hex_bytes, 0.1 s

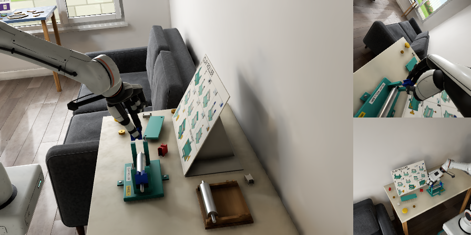R -178 582 1086, 32 95 6, -12 -3 99, 14, tips 21 49 176, 34 84 178, 9 85 178, -15 60 80, -31 60 72. Base. Camera 730, -3 45 89, 100 8 0

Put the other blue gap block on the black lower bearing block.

8027FE807800800800FFB800800800800800800800800800800800800800800800800800800
